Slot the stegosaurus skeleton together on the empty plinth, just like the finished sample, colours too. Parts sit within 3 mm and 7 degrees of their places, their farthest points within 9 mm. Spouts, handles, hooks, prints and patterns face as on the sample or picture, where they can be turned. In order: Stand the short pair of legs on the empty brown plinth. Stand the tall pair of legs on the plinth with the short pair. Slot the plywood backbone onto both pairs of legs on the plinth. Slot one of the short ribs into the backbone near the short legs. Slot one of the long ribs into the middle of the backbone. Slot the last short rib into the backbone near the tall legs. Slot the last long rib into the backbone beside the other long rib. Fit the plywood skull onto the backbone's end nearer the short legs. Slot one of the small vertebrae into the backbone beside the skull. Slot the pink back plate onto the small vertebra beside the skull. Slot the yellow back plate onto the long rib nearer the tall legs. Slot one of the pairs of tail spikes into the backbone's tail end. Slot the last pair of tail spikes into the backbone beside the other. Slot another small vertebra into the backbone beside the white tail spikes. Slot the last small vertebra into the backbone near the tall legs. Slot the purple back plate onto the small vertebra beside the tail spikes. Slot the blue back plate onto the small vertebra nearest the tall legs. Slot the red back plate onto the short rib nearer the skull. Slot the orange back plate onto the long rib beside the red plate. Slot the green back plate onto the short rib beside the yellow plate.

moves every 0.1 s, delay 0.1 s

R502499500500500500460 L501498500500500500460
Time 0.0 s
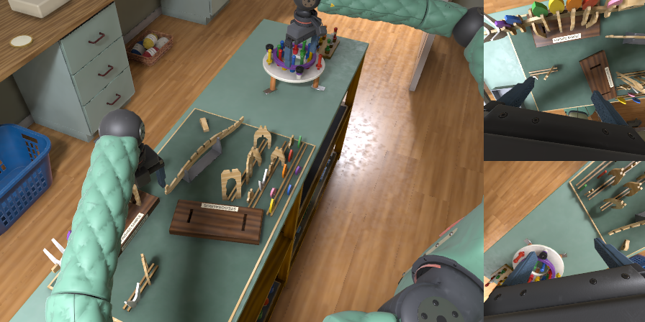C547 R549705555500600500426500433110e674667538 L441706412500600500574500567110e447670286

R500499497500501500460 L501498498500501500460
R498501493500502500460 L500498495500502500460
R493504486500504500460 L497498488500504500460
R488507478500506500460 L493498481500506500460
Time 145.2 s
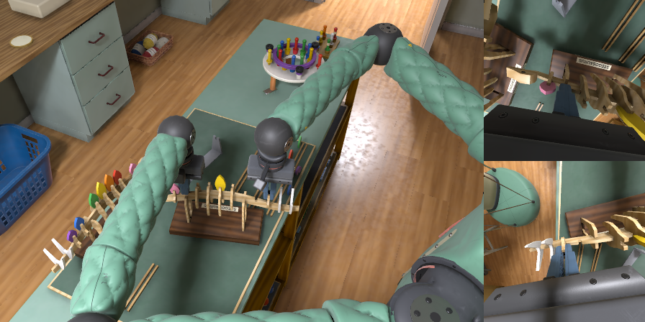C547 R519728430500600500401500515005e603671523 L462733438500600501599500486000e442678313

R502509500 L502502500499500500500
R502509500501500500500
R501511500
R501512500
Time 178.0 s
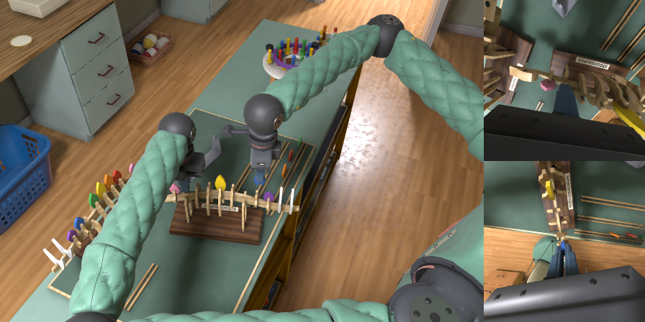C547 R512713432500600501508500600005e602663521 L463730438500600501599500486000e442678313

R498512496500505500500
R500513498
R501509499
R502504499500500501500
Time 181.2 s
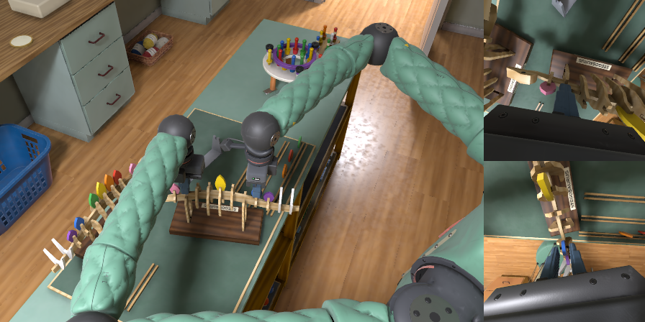C547 R511722431500600500514500599020e600668520 L462732438500600500599500486000e442678314

R505477506500497500500 L495476484
R507481511500494500500 L489475472
R510488516500491500500 L484477462
R512499524500488500500 L481478455
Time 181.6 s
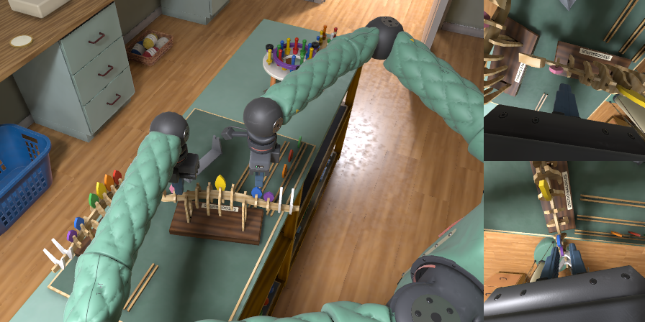C547 R513715435500600500506500600020e604665522 L457723427500600500599500486000e444675302

R514507529500485500500 L481478455e508496458
R517515534500483500500e529515515 L481479455e509496460
R518519537500481500500 L481479455e510500461
R519521538500480500500 L481480455e511502463
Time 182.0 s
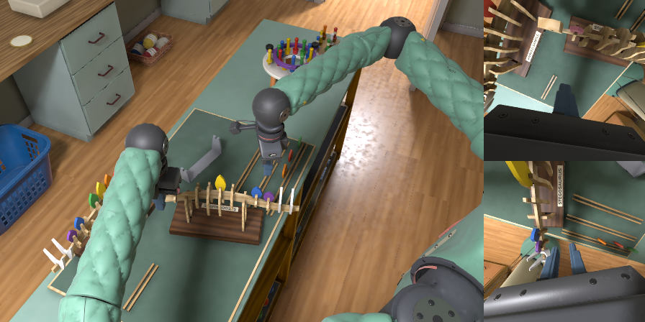C547 R519720449499600500483500598020e617669529 L449715409500600500599500486000e448674283

R519523540500480500500 L480481455e512502464
R519522540500480500500 L483482460e511502470
R519522540501480500500 L486483466e510501474
R519523539501480500500 L489487473
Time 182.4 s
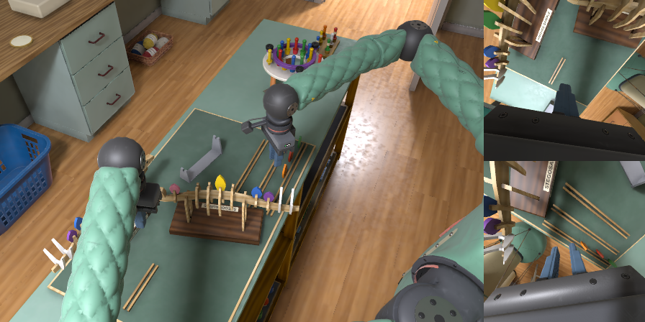C547 R525729463500600500458500591020e629675533 L442708393500600500599500486000e452674271

R519523539500479500500 L491489478
R519521539500479500500 L494491485
R519522538500480500500 L497495491
R518521536500482500500 L500497496
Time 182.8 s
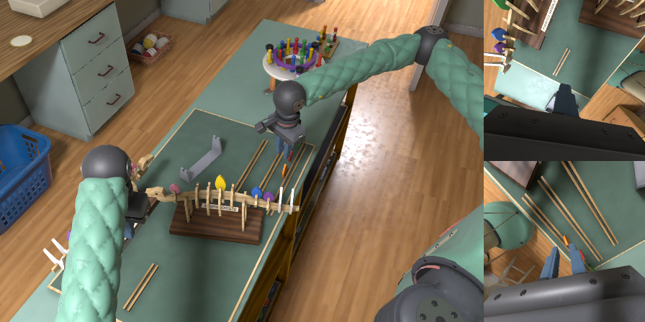C547 R533739480500600500433500575020e644681537 L439705385500600500599500486000e456675263

R516518533500483500500 L501498499
R514515529501485500500
R512513525501487500500e514504501
R510510519500490500500
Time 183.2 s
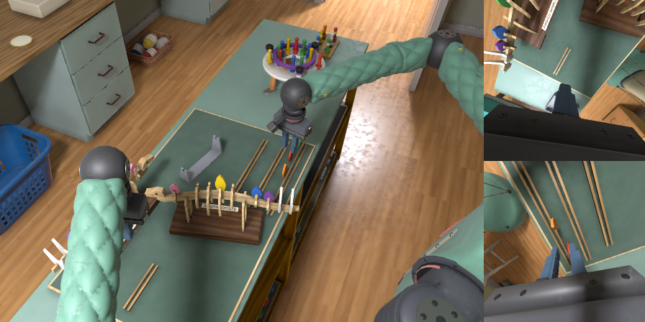C547 R539747493500600500418500557020e656686539 L438705385500600500599500486000e456675262

R508508515500492500500
R506505510500495500500
R504503506500497500500
hold
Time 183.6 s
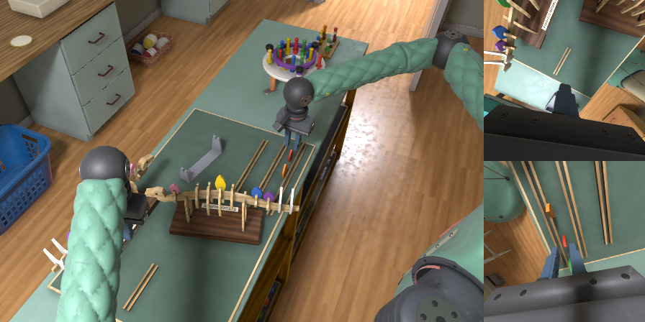C547 R541750499500600500413500548020e661686539 L438705385500600500599500486000e456675262

hold
R501498500
hold
R501499500
R501502500
R501506500
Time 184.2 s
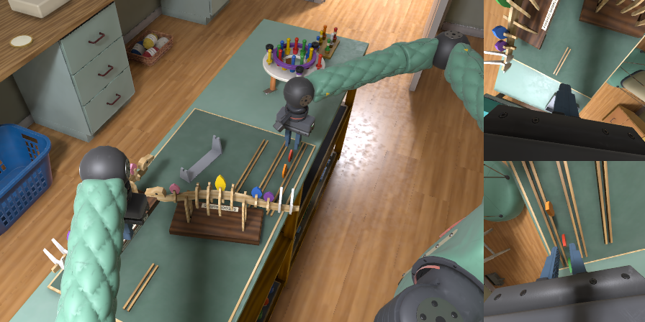C547 R541751499500600500412500548020e661687539 L438705385500600500599500486000e456675262

R501513500
R501517500
R501518501501499500500
R501516500
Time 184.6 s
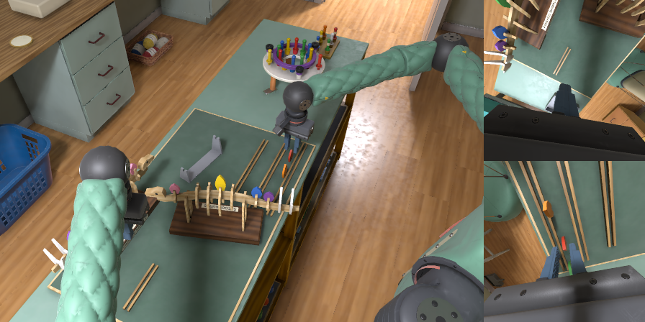C547 R541756499500600500412500548020e661689539 L438705385500600500599500486000e456675262

R501511500
R501505500
R502502500
hold
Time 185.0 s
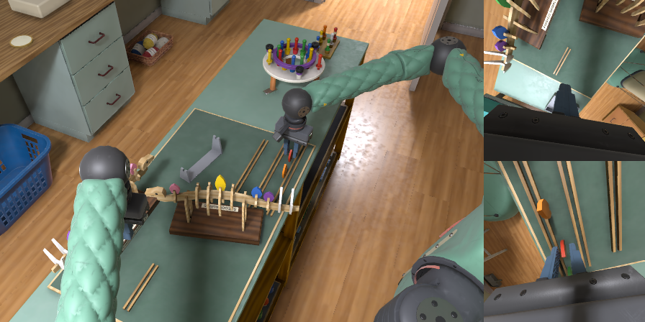C547 R541761500500600501412500547020e661692539 L438705385500600500599500486000e456675262

hold
R501498499500500501480
hold
R501499500
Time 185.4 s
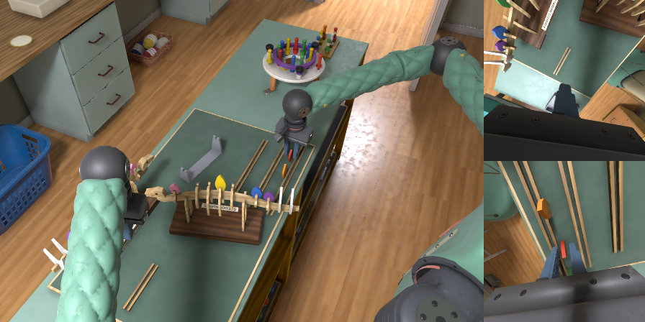C547 R541761499500600501412499547020e661692539 L438705385500600500599500486000e456675262

hold
R501498500
R501494500
R501488499
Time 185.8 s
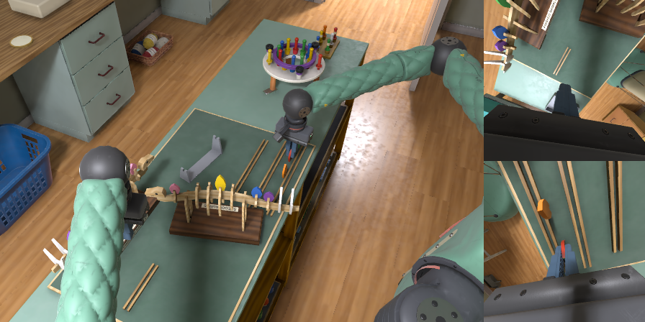C547 R541761499499600501412499547005e661692539 L438705385500600500599500486000e456675262

R498481497500502500500
R494477493500504500500
R486476487500508500500e477490499
R478477480499511500500e468490498
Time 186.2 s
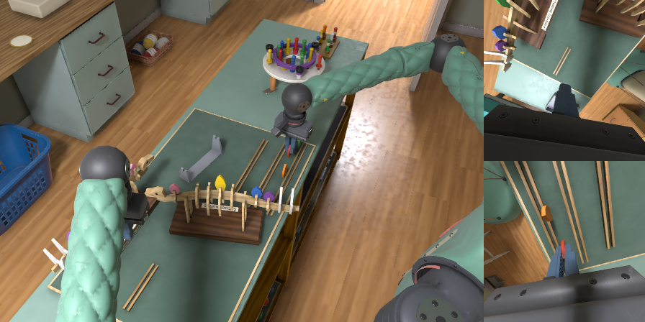C547 R539754497500600501414499551005e659689539 L438705385500600500599500486000e456675262

R471477474500514500500
R467476469500517500500
R464474466500518501500
R465474467500518501500
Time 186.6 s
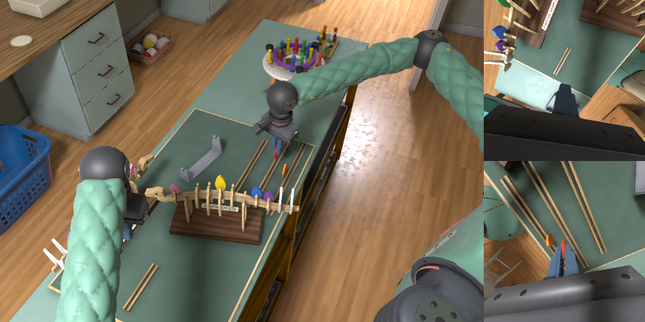C547 R527744486500600500427500568005e645685537 L438705385500600500599500486000e456675262

R465474467500519501500
R465475468500519500500
R464475467500518500500e449488483
R464474467500518501500e452487482
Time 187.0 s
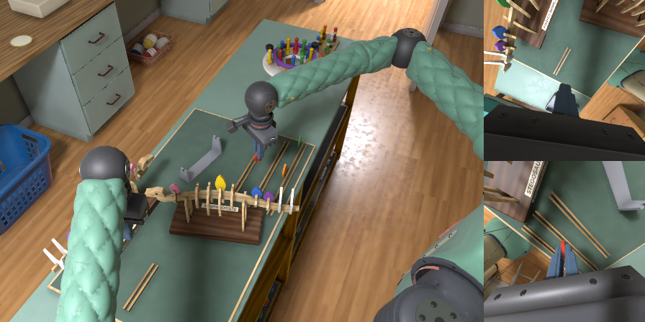C547 R511734473500600500448500585005e625681533 L438705385500600500599500486000e456675262

R464474467500518501500e453486480
R466476467500518501500
R464474467500519501500
R465474468500519501500
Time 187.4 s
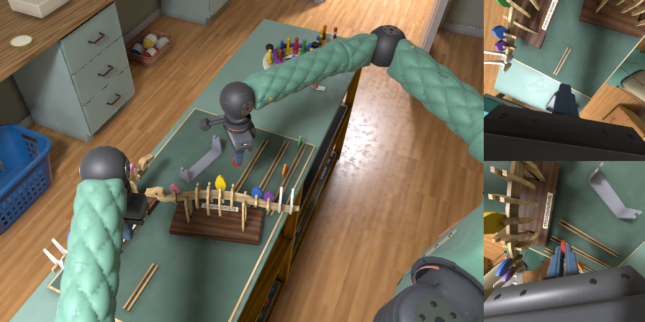C547 R496724459500600501472499596005e607674525 L438705385500600500599500486000e456675262

R466475468500518501500
R468476470500516501500
R470478472500515500500
R474482475500514500500
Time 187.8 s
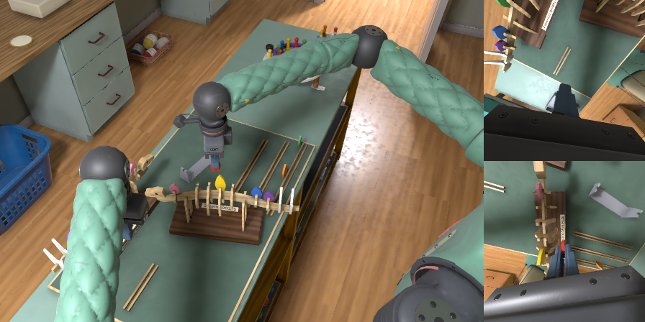C547 R481715446499600501496499600005e590668515 L438705384500600500599500486000e456675262

R478490479500512501500
R483498484500509501500
R489507489500506501500
R494513494500504501500
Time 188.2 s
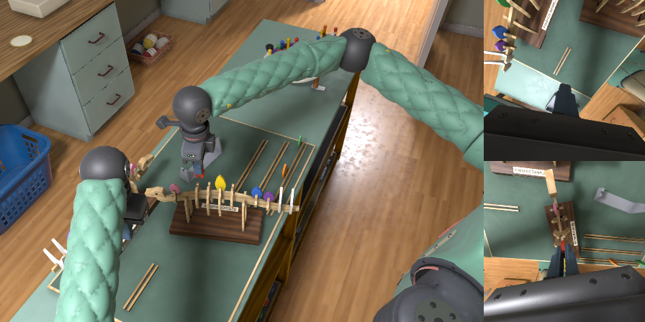C547 R472712438500600501512499599005e580665506 L438705385500600500599500486000e456675262

R498513497
R501508499
R502503500500500500500
hold
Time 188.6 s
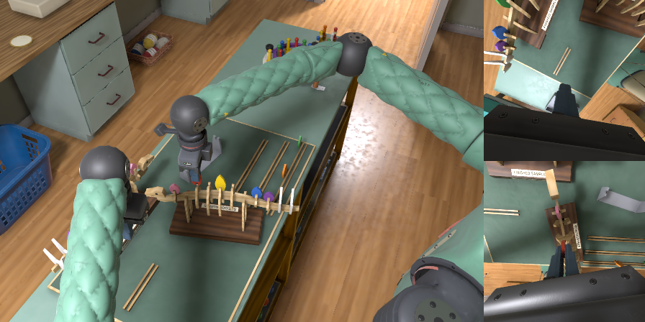C547 R471717437499600501515499599005e578667505 L438705385500600500599500486000e456675262

hold
R501500500499500499500
R501502500
R501504500
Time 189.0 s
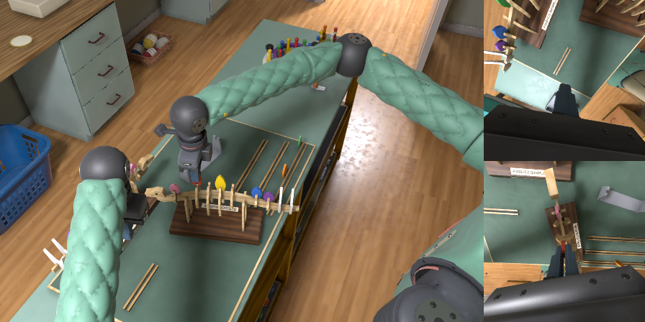C547 R471718437500600500515500599005e578668505 L438705384500600500599500486000e456675262

R501505500
R502505500
R502505500
R502506500
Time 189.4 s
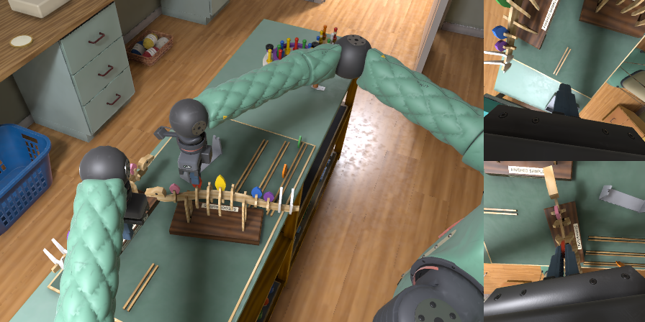C547 R471720437500600500515500599005e578669505 L438705385500600500599500486000e456675262

R502507500
R502508500
R502508500
R502510500
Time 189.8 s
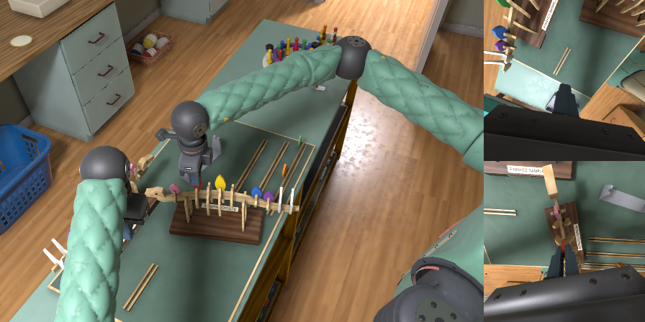C547 R471721437499600500515500599005e578670505 L438705384500600500599500486000e456675262

R502512500
hold
hold
R502502500
R502500499
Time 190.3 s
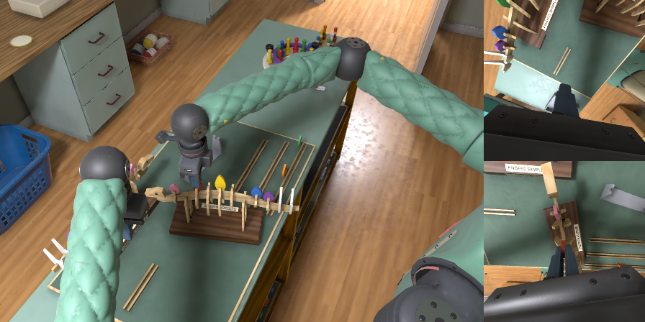C547 R471723437500600500515500599005e578671505 L438705385500600500599500486000e456675262

hold
R503500499500500500515
hold
hold
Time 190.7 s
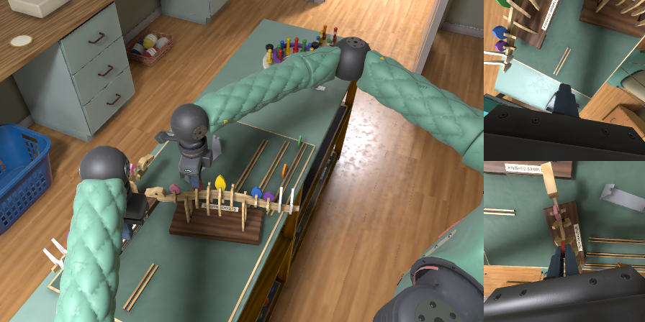C547 R471723437500600500515500599015e578671505 L438705385500600500599500486000e456675262

hold
R502497500
R502492500
R501486500
R501475500
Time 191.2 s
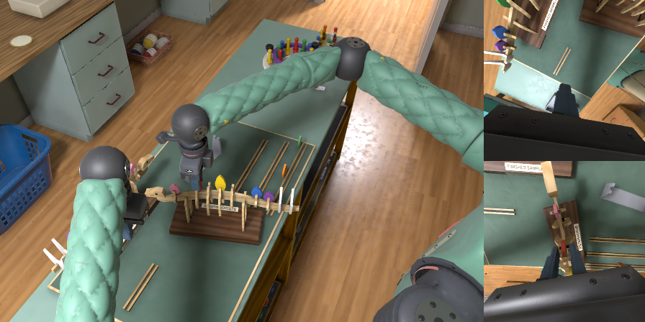C547 R471723437500600500515500599020e578671505 L438705385500600500599500486000e456675262

R502468500
R506468502500498500500
R510475505500496500500
R515485510500492500500
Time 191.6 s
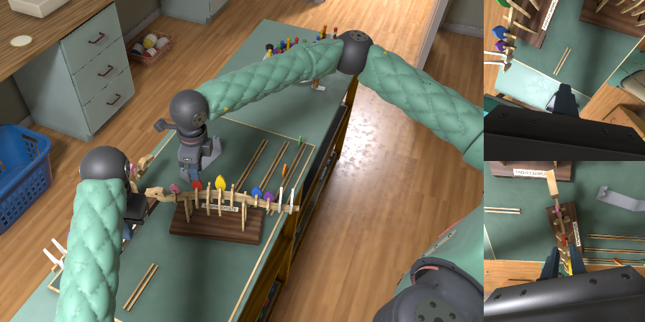C547 R472712437500600500514500599020e579665505 L438705384500600500599500486000e456675262

R520495513500489500500
R525506517500487500500
R529513519500485500500
R533519522500483500500
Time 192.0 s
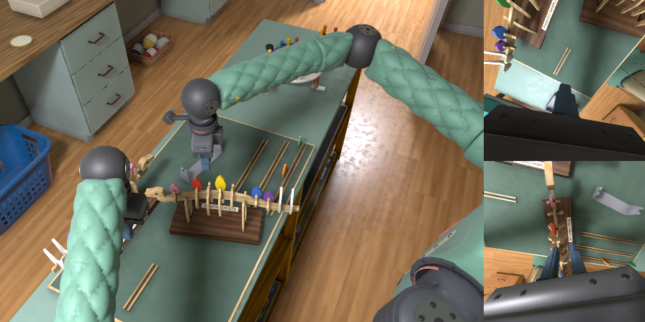C547 R479710442500600500499500600020e586665511 L438705385500600500599500486000e456675262

R537523525500481500500
R538524525500480500500
R538524525500480499500
R538524525500480499500
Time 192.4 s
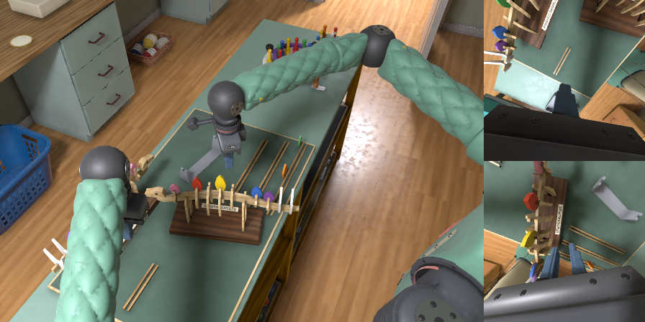C547 R495720453499600500469499595020e604673523 L438705385500600500599500486000e456675262

R537524525500480500500
R537525525500480500500
R537524525500480500500
R538524525500480499500e537515514
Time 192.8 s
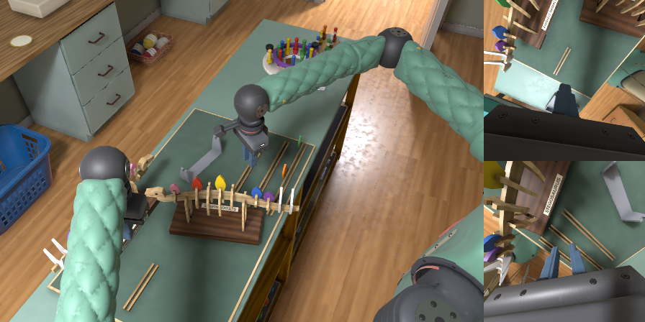C547 R510731464500600500443500582020e620680531 L438705385500600500599500486000e456675262

R536522524500481500500e537511512
R534522522500482500500
R531521521500483500500
R527517519500485499500
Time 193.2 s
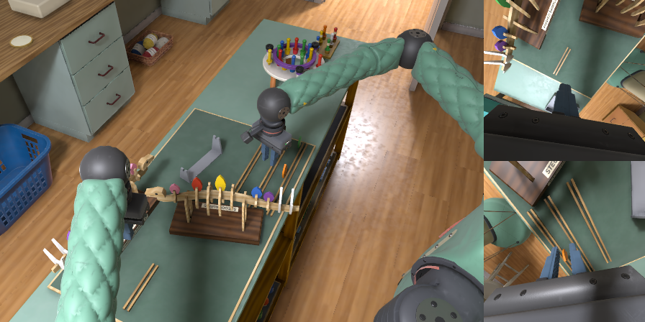C547 R523740473499600500425499567020e633683535 L438705385500600500599500486000e456675262

R524514516500488500500
R519511511500490500500
R515509509500492500500
R510505506500495500500
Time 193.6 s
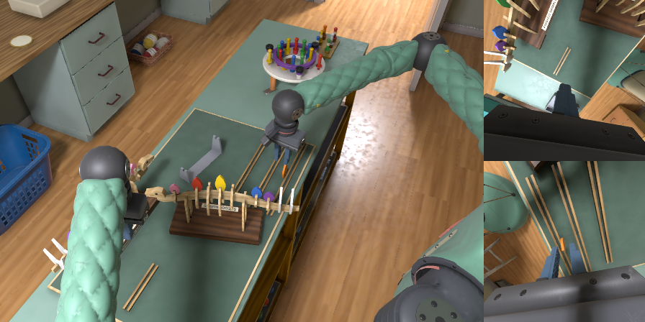C547 R532747479500600500414500552020e645687537 L438705385500600500599500486000e456675262

R507502504500497500500
hold
hold
hold
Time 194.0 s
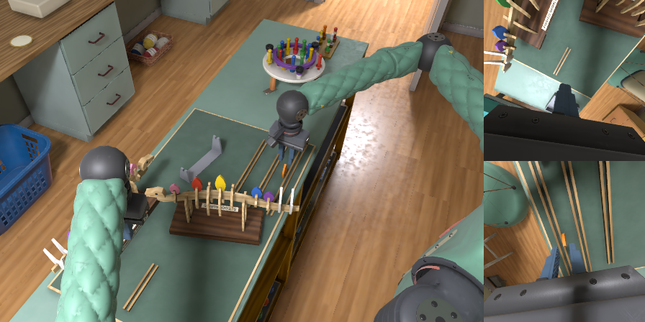C547 R535749481500600500412500547020e648688538 L438705385500600500599500486000e456675262

R501502500
R501506500
R502513500
R502518500500501500500
R501518500
